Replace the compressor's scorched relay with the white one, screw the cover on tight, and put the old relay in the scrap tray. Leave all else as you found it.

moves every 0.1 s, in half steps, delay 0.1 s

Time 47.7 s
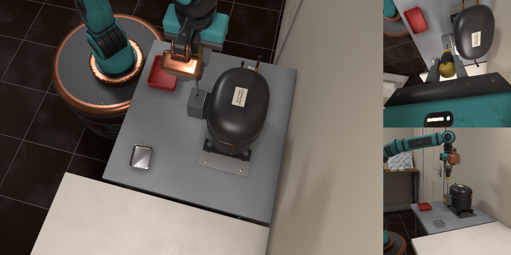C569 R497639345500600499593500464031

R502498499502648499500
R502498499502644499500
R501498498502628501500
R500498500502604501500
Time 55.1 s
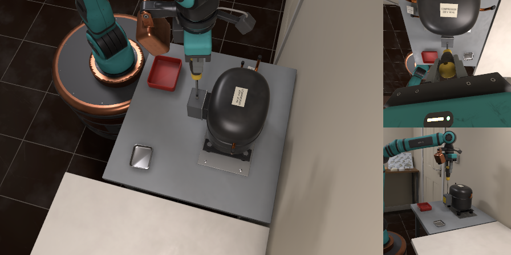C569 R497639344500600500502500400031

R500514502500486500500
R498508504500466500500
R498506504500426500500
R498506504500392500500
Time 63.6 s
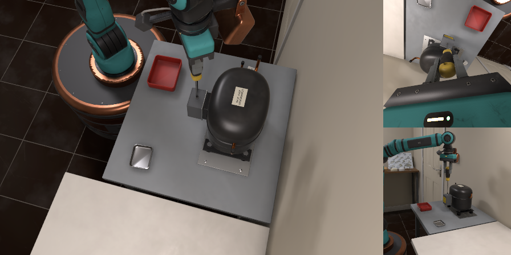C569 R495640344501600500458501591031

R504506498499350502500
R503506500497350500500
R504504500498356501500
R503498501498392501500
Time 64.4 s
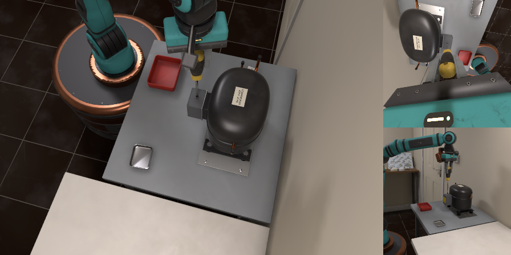C569 R496640343500600500401500489031

R496494504500604500500
R494496504500630498500
R495496505502642498500
R496496506501646497500
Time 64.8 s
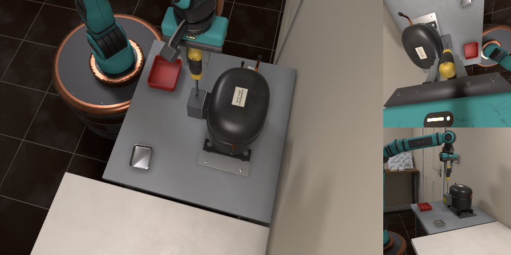C569 R496639343500600500406500534031

R495496508501646497500
R497498506501646499500
R497498508500646500500
R499498506500648500500
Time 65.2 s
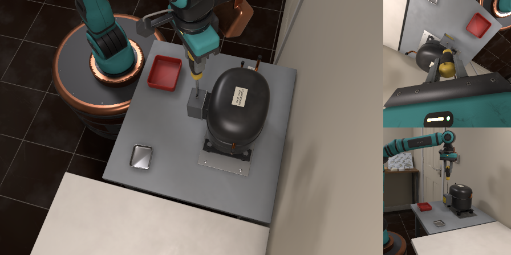C569 R495639344501600500459501591031

R498498508500648500500
R500496508500648498500
R501496506500646498500
R502496506499646498500
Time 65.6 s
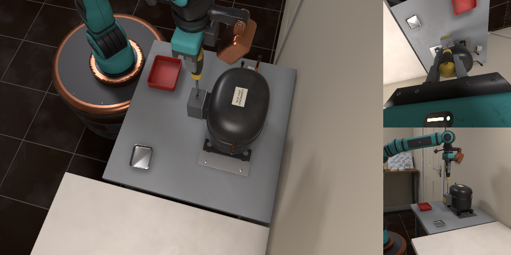C569 R495639345501600500539500592031

R503498505500646500500
R503498506500646500500
R502498504500648500500
R504498501501648498500
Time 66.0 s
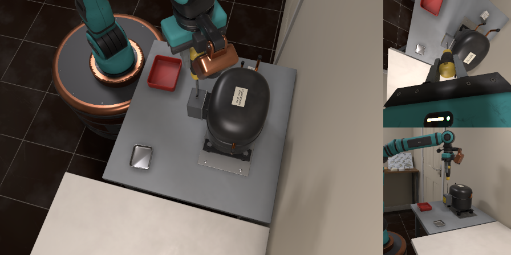C569 R496639345501600499596500526031

R504496501500648498500
R504496500502646498500
R502496500502646500500
R502498499502646499500
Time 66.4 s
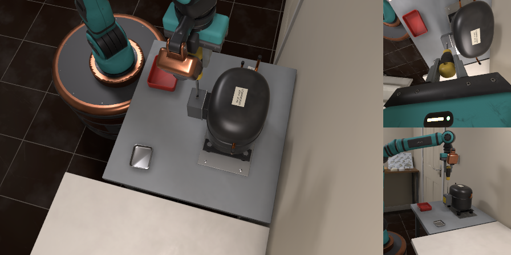C569 R497639345501600499590499457031

R502498499500646500500
R501498498500630500500
R501498498502608501500
R500498500502570501500
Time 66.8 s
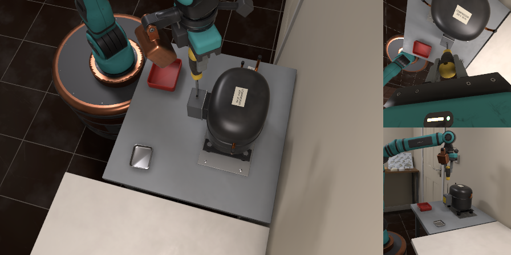C569 R497639345500600499525499403031

hold
R498496502500514500500
hold
hold
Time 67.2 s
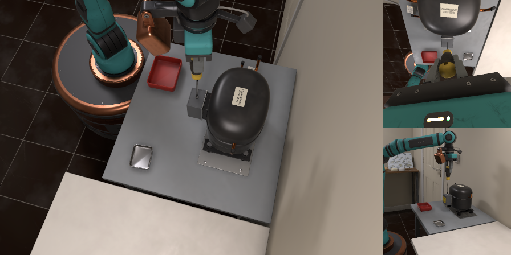C569 R497639344500600500502500400031

hold
R500498502
R500500502
R500508502
R498514502500498500500
R498512504500486500500
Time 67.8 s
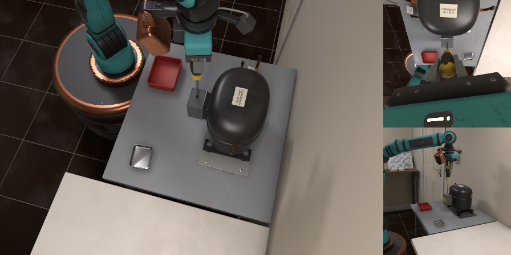C569 R497640344500600500502500400031

R498508504500466500500
R498506504500428500500
R498506504500392500500
R497506506500366500500
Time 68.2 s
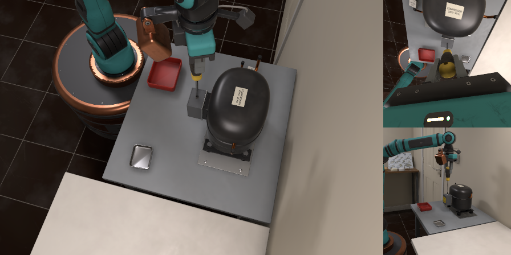C569 R497640345500600500524500403031

R496506505498356499500
R497506505497352501500
R496506505497352500500
R495506504498350501500
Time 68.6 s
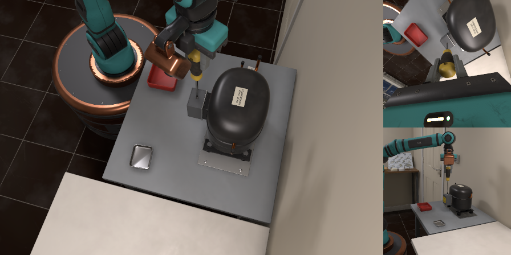C569 R497640345500600499590500456031

R494506501500350500500
R494506500500350500500
R494506498500352500500
R494506499498352500500
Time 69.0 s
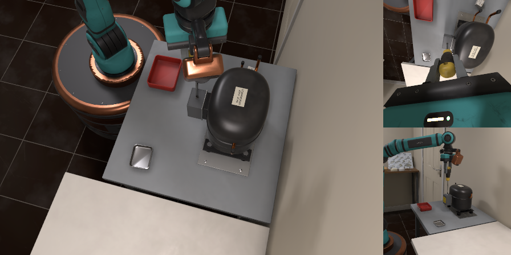C569 R496640345500600500597500526031

R494506498498352499500
R497506498498350499500
R497506497499350499500
R499506496500350500500
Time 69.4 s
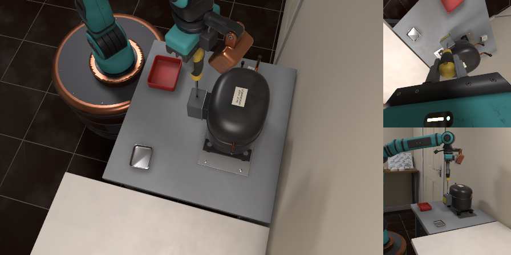C569 R495640345500600500538500592031

R500506496500350500500
R501506496500350500500
R502506498498350500500
R502506498498352500500
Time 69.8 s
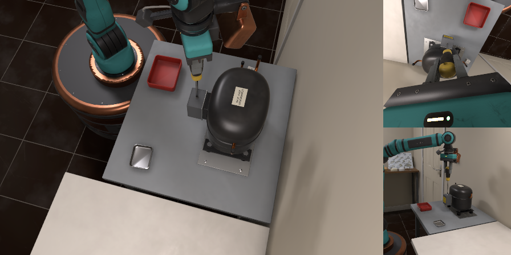C569 R495640344500600500468500595031

R503506499498352499500
R504506498500352500500
R504506499500350500500
R504506500500356500500
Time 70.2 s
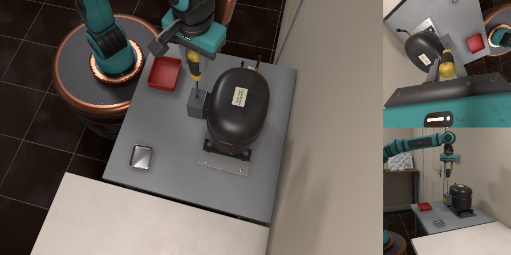C569 R496640343500600500409500542031

R504506501500392500500
R502506502500436500500
hold
hold
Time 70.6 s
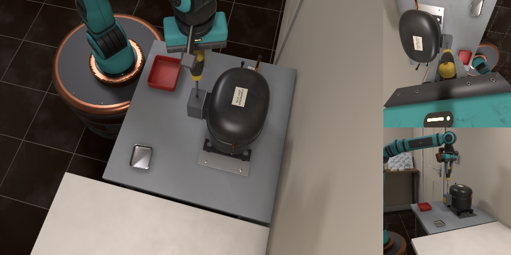C569 R496640343500600500401500487031

hold
hold
R500496502
R500490502500502500500
R500486502500516500500
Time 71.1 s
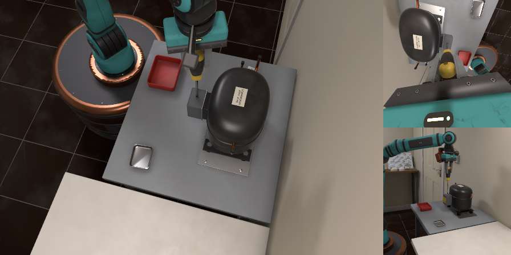C569 R496640343500600500401500485031

R497486504500538500500
R496490503500576500500
R494494504500610500500
R494496502500634498500
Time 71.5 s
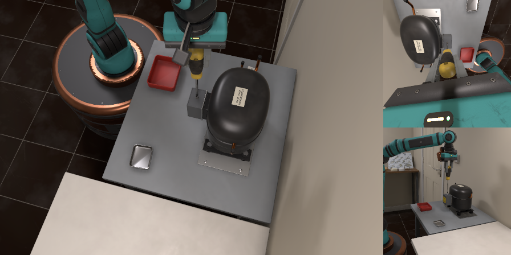C569 R496639343500600501400500509031

R495496505500642498500
R496498506499646498500
R495498508500646500500
R496498507500646500500
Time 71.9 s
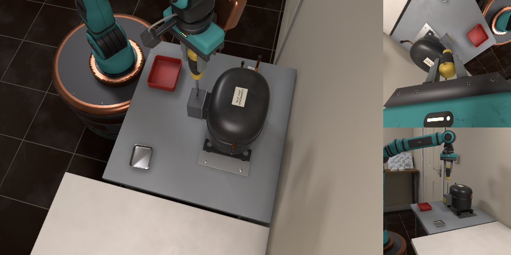C569 R496639344501600500444500583031

R497496508501646498500
R497496507501646498500
R498496508500648498500
R500496508500648500500
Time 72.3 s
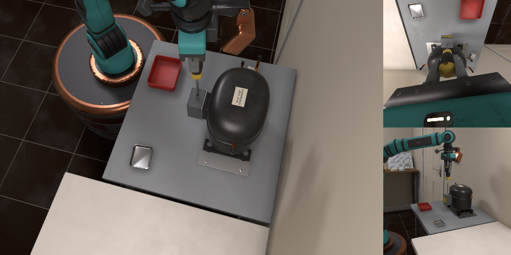C569 R495639344501600500521500598031

R502496508500648500500
R503498507500646500500
R503498505500646500500
R504498504500646500500
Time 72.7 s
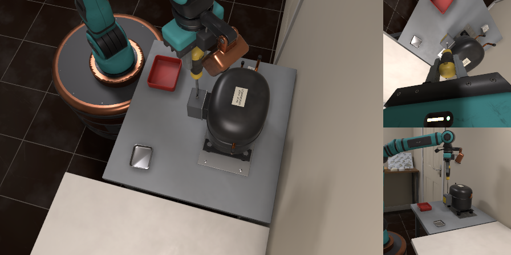C569 R496639345501600499585500552031

R503498502500646500500
R504496501500648500500
R504496503500648500500
R504496502500648500500
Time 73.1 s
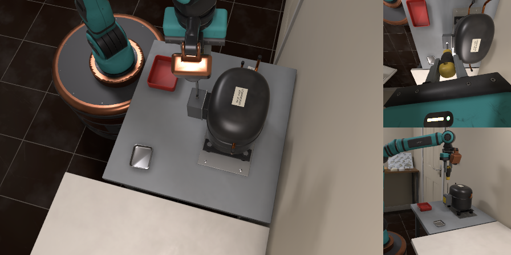C569 R497639345500600499597500474031

R504498499502646499500
R502498499502646499500
R500498497502644499500
R501498498500628500500
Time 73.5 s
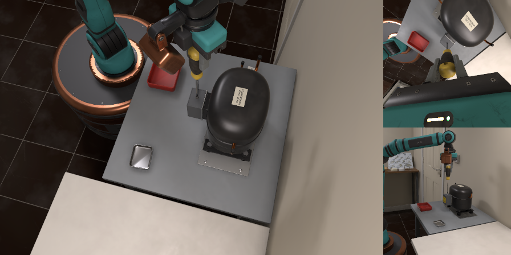C569 R497639345500600500556500417031

R501498498500604500500
R500498500500566500500
R500498500500534500500
hold
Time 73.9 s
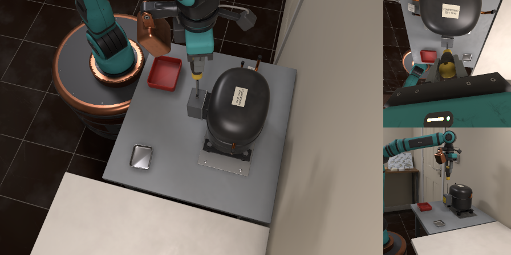C569 R497639344500600500503500400031

R498496502500504500500
hold
hold
hold
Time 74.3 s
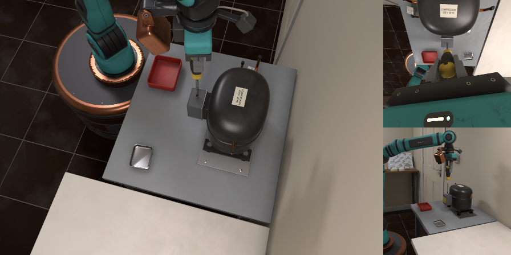C569 R497639344500600500502500400031

R500498502
R500502502
R500508502
R498514502500498500500
R498512504500486500500
R498508504500466500500
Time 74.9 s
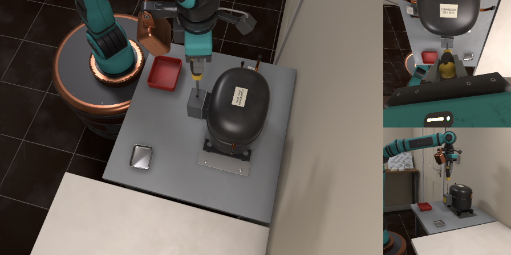C569 R497640344500600500502500400031

R500506504500428500500
R498506504500392500500
R497506506500366500500
R496506505500356500500
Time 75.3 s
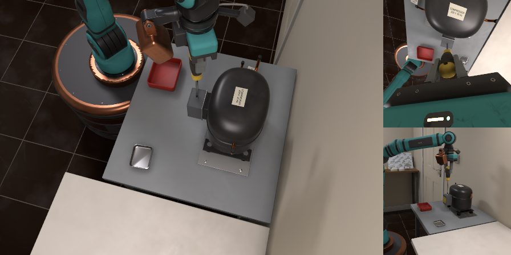C569 R497640345500600500540500409031

R495506504500352500500
R496506505500352500500
R494506505500350500500
R493506503500352500500
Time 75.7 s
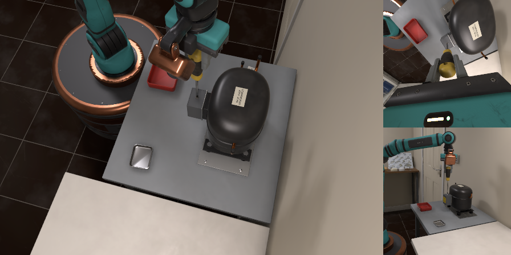C569 R497640345500600500590500456031

R492506502500350500500
R494506500500352500500
R494504499500350500500
R494504498500352500500
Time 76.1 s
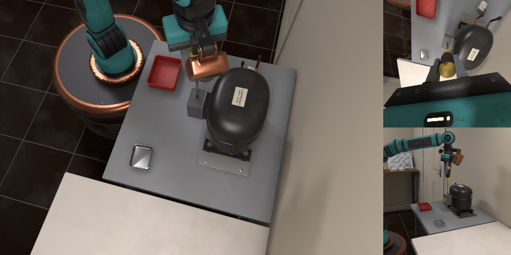C569 R496640345500600500589500545031

R495504497500350500500
R497504497500350500500
R498504497500350500500
R498504496500352500500
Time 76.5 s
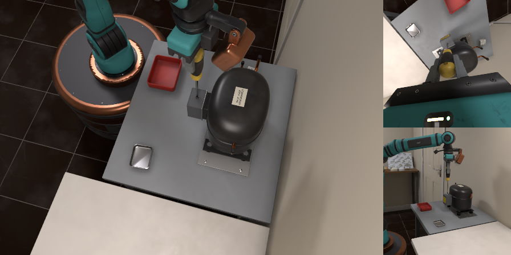C569 R495640345500600500528500596031

R499504496500352500500
R500504498500352500500
R502504498500350500500
R503504499500350500500
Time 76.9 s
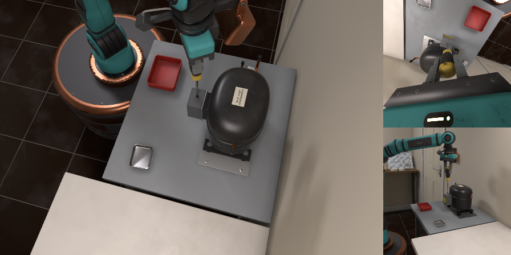C569 R495640344501600500459500591031

R503504500500350500500
R503504500500350500500
R504504500500356500500
R504504501500392500500
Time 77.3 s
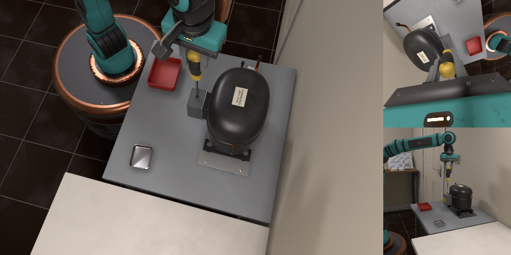C569 R496640343501600500405500532031

R502504502500436500500
hold
hold
hold
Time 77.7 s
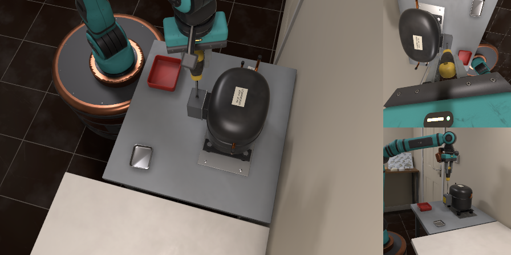C569 R496640343500600501401500486031

hold
R500484502
R500464502500502500500
R494440499502510500500
R483428495506526501500
